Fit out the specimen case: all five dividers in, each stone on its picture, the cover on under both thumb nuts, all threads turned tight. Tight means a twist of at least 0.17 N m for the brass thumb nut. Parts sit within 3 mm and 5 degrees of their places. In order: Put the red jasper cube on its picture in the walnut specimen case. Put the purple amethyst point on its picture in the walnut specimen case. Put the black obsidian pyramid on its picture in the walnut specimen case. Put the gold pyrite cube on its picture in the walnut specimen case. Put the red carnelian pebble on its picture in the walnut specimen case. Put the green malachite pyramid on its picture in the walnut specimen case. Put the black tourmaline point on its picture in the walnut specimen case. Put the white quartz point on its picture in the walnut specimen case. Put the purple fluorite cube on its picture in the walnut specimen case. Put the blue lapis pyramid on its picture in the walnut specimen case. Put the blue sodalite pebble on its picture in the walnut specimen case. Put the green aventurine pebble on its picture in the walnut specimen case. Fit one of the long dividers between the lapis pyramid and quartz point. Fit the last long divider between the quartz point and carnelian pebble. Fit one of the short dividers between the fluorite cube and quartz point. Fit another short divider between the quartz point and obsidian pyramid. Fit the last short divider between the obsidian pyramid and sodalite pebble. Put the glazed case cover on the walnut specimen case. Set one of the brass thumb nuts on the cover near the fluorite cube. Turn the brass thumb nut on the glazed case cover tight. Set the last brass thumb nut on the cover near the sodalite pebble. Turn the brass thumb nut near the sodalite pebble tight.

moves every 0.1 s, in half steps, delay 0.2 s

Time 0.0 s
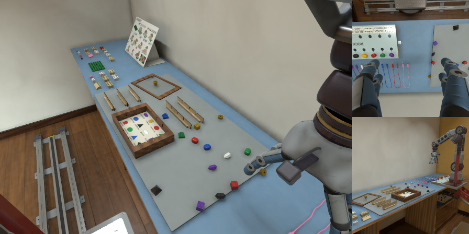C539 R549575292501600500449500586126t518426647i518574647m482574647r482426647e473472252

hold
R502500499
R502500496 B500500501
R503500493 B500501502
R504500491500502500500 B500502504
R507500489 B500502505
R509500485500502500500 B500502506
R510500482500504500500 B500503506
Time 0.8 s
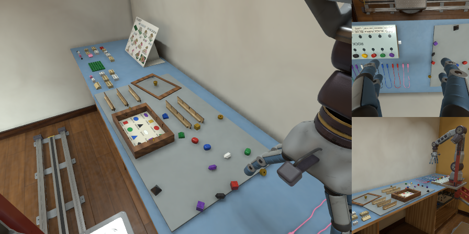C539 R549575292501600500449500586126t518426647i518574647m482574647r482426647e473472253

R511500479 B500503508
R514500477500504500500 B500504509
R515500474500504500500 B500504510
R515500472500504500500 B500505511
R517500466500504500500 B500505512
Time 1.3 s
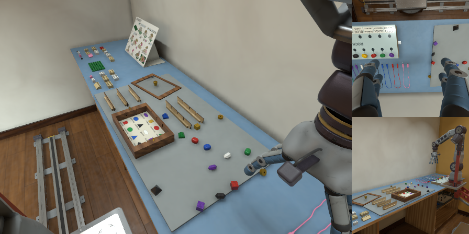C539 R549575292501600500449500586126t518426647i518574647m482574647r482426647e471472256

R518500465499506498500 B501505513
R519500462499506498500 B501505514
R521500461500506500500 B500506515
R521500458500506500500 B500507516
R523502455498506501500 B501507517
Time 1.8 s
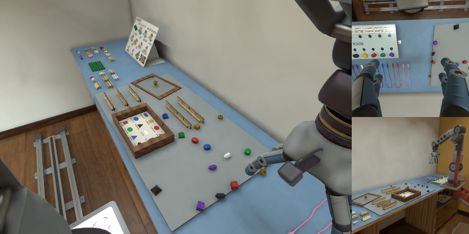C539 R549575292501600501449500586126t518426647i518574647m482574647r482426647e468472262

R524500452498508501500 B501508518
R526500451500508500500 B501508518
R525498449499508498500 B501508519
R527500445499508498500 B501508520
R526500444500508500500 B501509521
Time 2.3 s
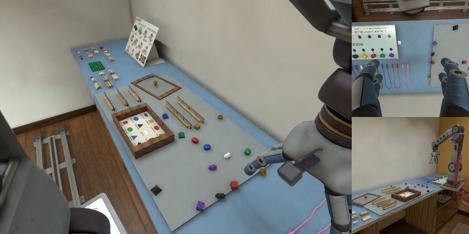C539 R549575292501600500449500586126t518426647i518574647m482574647r482426647e466472270

R528502443500508500500 B501509521
R528500440499508498500 B502509522
R529500437499508498500 B502509522
R529500437498510501500 B502510523
R528498435498510501500 B503510523
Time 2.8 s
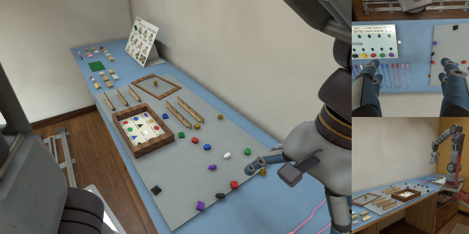C539 R549575292501600501448500586126t518426647i518574647m482574647r482426647e464472279

R528500435499510498500 B503510524
R527500431499510498500 B502510524
R530500431500510500500 B503510525
R530500431500510500500 B504510525
R529500430498510501500 B504511525
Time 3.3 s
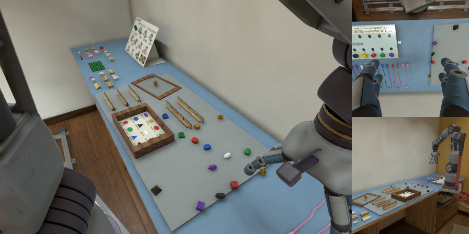C539 R549575292501600500449500586126t518426647i518574647m482574647r482426647e463473287

R528500428497510499500 B504511525
R529502430499510498500 B504510525
R528500428500510500500 B504510525
R528500428500510500500 B504510525
R528500428499510498500 B504510525
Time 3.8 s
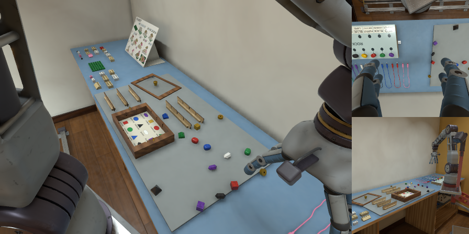C539 R549575292501600500449500586126t518426647i518574647m482574647r482426647e462474295

R528500428499510498500 B505510525
R525500427500510500500 B505510525
R526500429498510501500 B505510525
R525500427498510501500 B505509525
R526502432500508500500 B505509524
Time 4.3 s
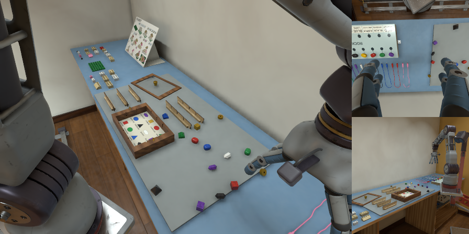C539 R549575292501600500449500586126t518426647i518574647m482574647r482426647e462476301

R522498430499508498500 B505509524
R524500433499510498500 B506509523
R524500433500510500500 B506509523
R522502434500508500500 B505508522
R519500436499508498500 B505507522
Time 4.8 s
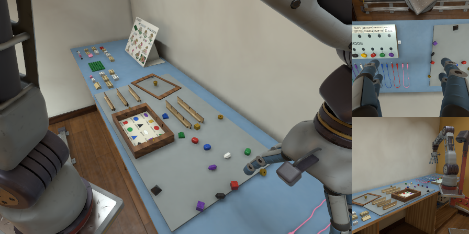C539 R549575292501600501449500586126t518426647i518574647m482574647r482426647e461479306

R520502438498508501500 B505507522
R519500441498508501500 B506508521
R519500441500508500500 B506507520
R519500443499508498500 B505506519
R517500444499508498500 B504506519
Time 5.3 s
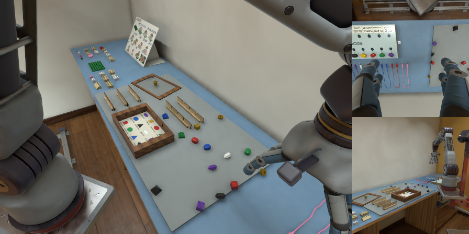C539 R549575293500600500448500585126t518426647i518574647m482574647r482426647e461483310

R515500448500508500500 B505506518
R514500451500506500500 B505505517
R516502454500506500500 B504505516
R514498454500506500500 B504505515
R512502459500506500500 B505504514
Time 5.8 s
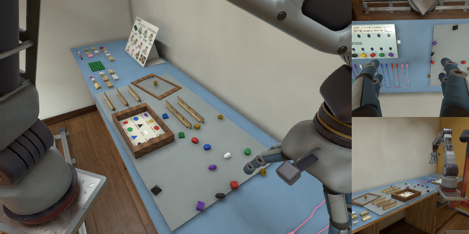C539 R549575293501600500448500585126t518426647i518574647m482574647r482426647e460486312

R511500460499506498500 B504504513
R511500465 B503504512
R509498466500504500500 B503503511
R510502470500504500500 B503503510
R506500472500504500500 B503503510
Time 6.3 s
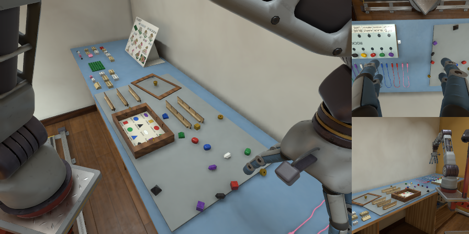C539 R549575293501600500448500585126t518426647i518574647m482574647r482426647e459489313

R507500477500504500500 B503502509
R506500480 B502502507
R504500483498502501500 B501502505
R503500486 B501501505
R504500491500502500500 B501500504
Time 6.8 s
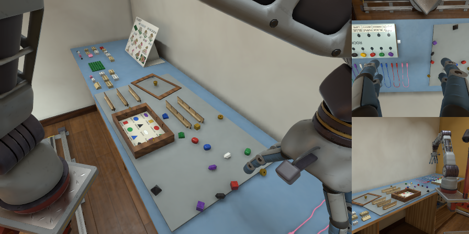C539 R549575293501600500448500585126t518426647i518574647m482574647r482426647e459491314

R503500493 B501501503
R502500496
R501500497
hold
hold
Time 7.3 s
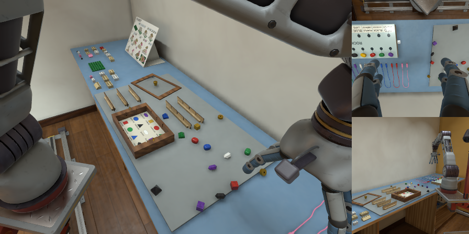C539 R549575293501600500448500585126t518426647i518574647m482574647r482426647e459491315

hold
R500504512500506500500t500503500i500497500m500497500r500503500
R501508528500516500500t500506500i500494500m500494500r500506500
R502514544500538500500t500509500i500491500m500491500r500509500
R502516556500558500500t500510500i500490500m500490500r500510500
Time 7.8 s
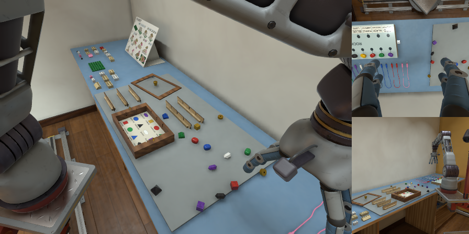C539 R549576296501600500453500588125t518429647i518570647m482570647r482430647e459491316

R503518557501570502500t500509500i500489500m500489500r500511500
R503516554501576502500t500507500i500489500m500489500r500511500
R501516551500578500500t500506500i500489500m500489500r500511500
R500516552498576501500t500505500i500489500m500489500r500511500
R501516551500576500500t500506500i500489500m500489500r500511500
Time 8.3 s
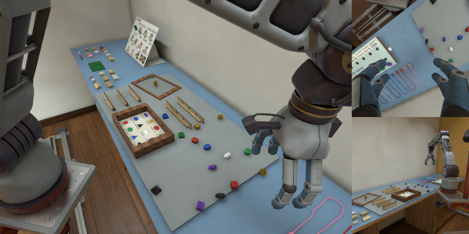C539 R549580310501600500514500599095t518443647i518554647m482554647r482446647e459490322

R502516553500578500500t500507500i500489500m500489500r500511500
R501516551501578502500t500508500i500489500m500489500r500511500
R503518550501576502500t500509500i500489500m500489500r500511500
R503516550500576500500t500509500i500495500m500495500r500505500
R502516553500578500500t500509500i500495500m500495500r500505500
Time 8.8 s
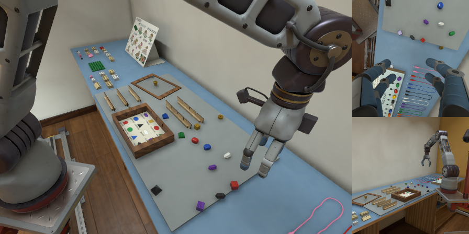C539 R550585324500600500576500565068t518454647i518538647m482538647r482462647e461491327

R500518557500574500500t500509500i500496500m500496500r500504500
R501518558500566500500t500505500
R502514548500546500500t500505500
R502510534500524500500t500503499i500495499m500495499r500505499
R502506518500510500500t500507499i500490498m500490498r500510498
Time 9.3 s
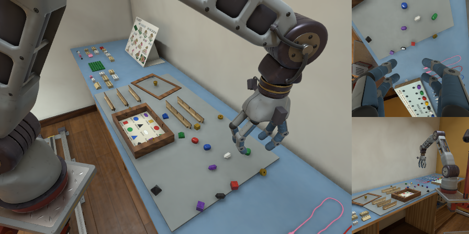C539 R550589339500600500600500508050t518466647i518532647m482532647r482468647e462492333

Rt500502500i500501500m500501500r500499500
R499500498
hold
Rt500499500r500498500
R500500500
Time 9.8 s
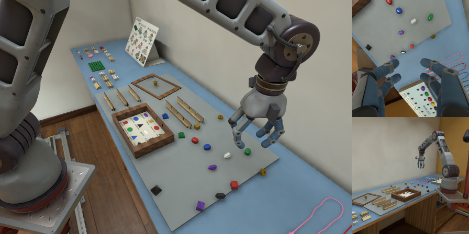C539 R550590341500600500600500505047t518469647i518532647m482532647r482468647e463493334

R501504502
R499516503e500516504
R499534503e501534509
R499548503e502544511
R502550499e503544508
R502548499e503542508
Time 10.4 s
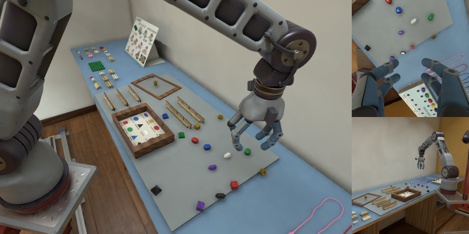C539 R550597341500600500600500505048t518468647i518532647m482532647r482468647e463499336

R499542498e501540506
R499528498e496534505
R501510497
R501500497
hold
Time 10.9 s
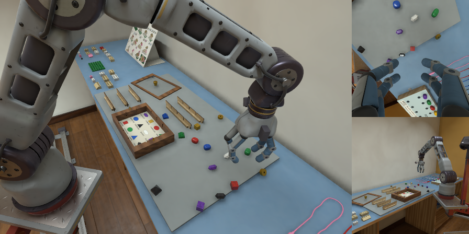C539 R550606341500600500600500505048t518468647i518532647m482532647r482468647e463508337

hold
hold
R500514500
R500532500
R498556501
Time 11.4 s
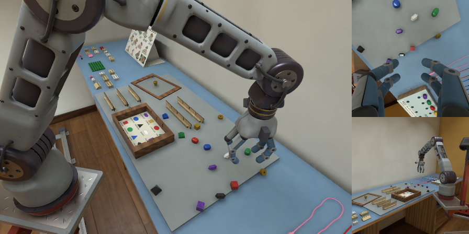C539 R550606341500600500600500505048t518468647i518532647m482532647r482468647e463508337

R498576501
R500592500
R500600500
R500596500
R498586501
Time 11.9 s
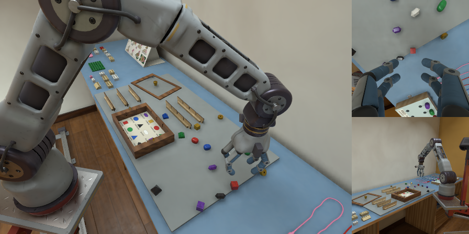C539 R550628341500600500600500505048t518468647i518532647m482532647r482468647e471514337

R500562500
R500540500
R500518500
hold
R500500500
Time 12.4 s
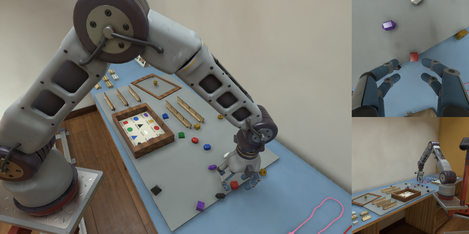C539 R550642341500600500600500505048t518468647i518532647m482532647r482468647e477520338

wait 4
R504504500500502500500t500504500i500496500m500496500r500504500
R512508500t500505500i500495500m500495500r500505500
R512518500t500505500i500495500m500495500r500505500
R510526501t500505500i500494500m500494500r500505500
R506530501t500507498i500490497m500490497r500510497
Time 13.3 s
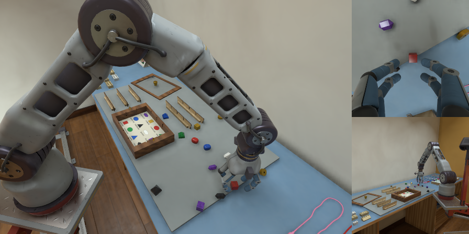C539 R552644341500600500600500505040t518472647i518529647m482529647r482472647e479522338

R503528501500502500500t500501500i500499500m500499500r500501500
R500522500t500500501i500500501m500500501r500500501
R500514500t500498501i500502501m500502501
R500506500
hold
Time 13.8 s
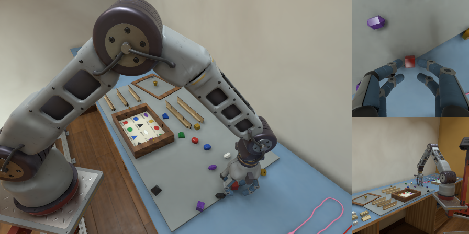C539 R553651341500600500600500504032t518476647i518524647m482524647r482476647e482526338

hold
hold
Rt500504500i500497500m500497500r500505500
Rt500505500i500495500m500495500r500506500
Rt500505500r500506499
Rt500505500i500495500m500495500r500506499
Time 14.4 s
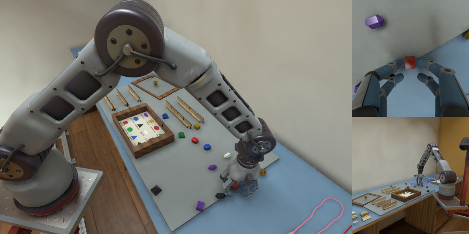C539 R553651341500600500600500504025t518479647i518521646m482521646r482480647e482526338

Rt500505500i500495500m500495500
Rt500503499i500496499m500496499r500505499
Rt500504498i500493498m500494498r500506498
Rm500496498
Rt500506499i500492498m500495499r500505499
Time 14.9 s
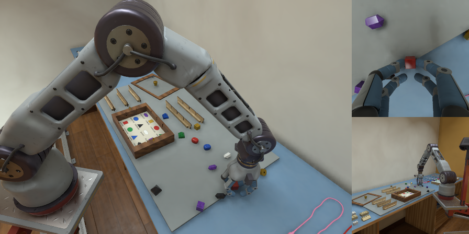C539 R553651341500600500600500504019t518483647i518518647m482515646r482487646e482526338

hold
hold
Rt500505498
R500492500i500494498m500501500r500499500
R497478502t500503498i500495498m500503500r500498500
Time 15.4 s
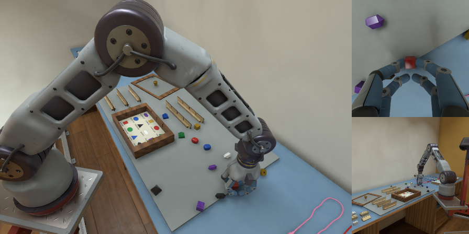C539 R553651341500600500600500504018t518483647i518517647m482510645r482491645e482526338

R486458511500498500500t500503499i500496499m500503501r500497501
R470442524t500504499i500494498m500501500r500499500
R452438540500496500500t500505499i500493498m500498500r500502500
R435446555500492500500t500506498i500492497r500503499
R423462562501490502500
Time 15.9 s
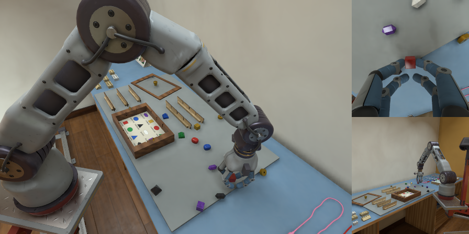C539 R546640346500600500600500506018t518483647i518517647m482512645r482490645e474517340

R418478568501488502500
R415490572500488500500t500505498i500493498r500499500
R413496571500486500500
R414500570501486502500t500504499m500501500
R414500570501486502500
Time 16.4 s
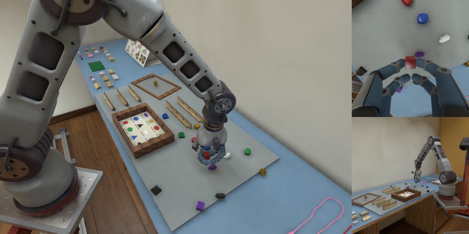C539 R522634366501600500598499518018t518483647i518517647m482510645r482491644e458505348

R414500570501486502500t500505498i500492497m500500499r500501500
R413498571501486502500
R415500572500486500500
R414500570500486500500
R414500570501486502500
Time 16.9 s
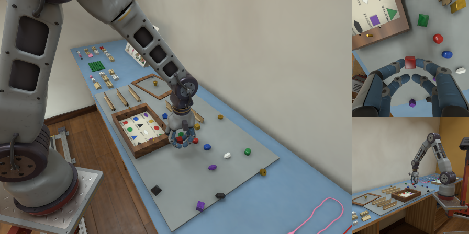C539 R498634385501600500595500531018t518483647i518517647m482510644r482492644e445500356

R413500571501486502500
R414500573501486502500
R415500572501486502500
R414500570501486502500
R414500570500486500500
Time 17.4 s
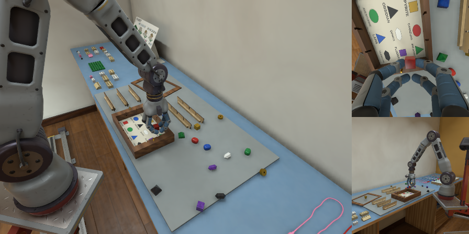C539 R477634403500600500591500542018t518483647i518517647m482510644r482492644e434497364

R414504570500488500500
R415510572501490502500
R419520567501490502500
R427530560501492502500
R444534547
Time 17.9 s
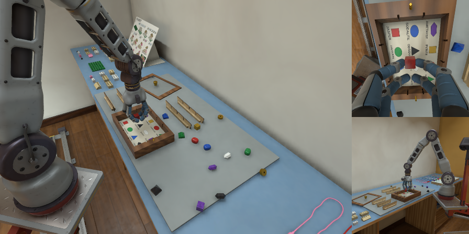C539 R454636422500600500585500552018t518483647i518517647m482510644r482492644e424498374

R467530530
R483520515
hold
R498502501
hold
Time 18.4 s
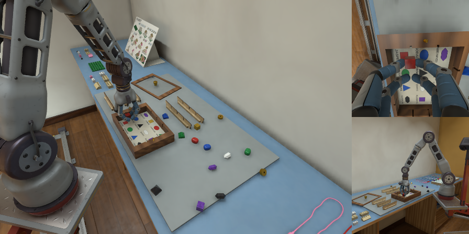C539 R445643429500600500585500553018t518483647i518517647m482510644r482492644e423501382

hold
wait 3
R498510501
R499522503
R499528503
R498524501
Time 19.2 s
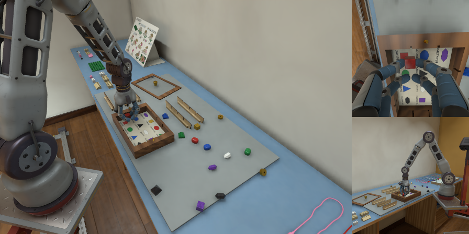C539 R445645429500600500585500553018t518483647i518517647m482510644r482492644e424502384

R498516501
R500508500
hold
R500502500
hold
